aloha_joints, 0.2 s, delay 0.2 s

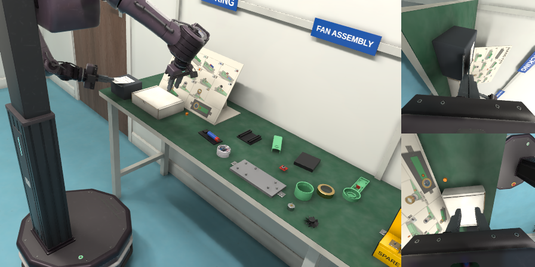R joints 45 40 -65 87 -67 -15 31, 459 -117 162, 0 35 -94, -100 0 0, 30. L joints -4 49 -79 79 55 20 -32, 346 209 93, 86 -46 -23, 26 0 97, 0. Torso joints 891. Base. Camera -481 -1191 829, 62 58 -53, 72 -69 9
[-0.068, 0.852, -1.370, 1.375, 0.965, 0.352, -0.561, 0.00, 0.780, 0.699, -1.139, 1.512, -1.175, -0.270, 0.537, 0.28, 0.891, 0.000, 0.000, 0.000]

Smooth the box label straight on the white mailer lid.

[-0.084, 1.006, -1.391, 1.664, 0.964, 0.256, -0.665, 0.00, 0.780, 0.699, -1.139, 1.511, -1.175, -0.269, 0.537, 0.28, 0.891, 0.000, 0.000, 0.000]
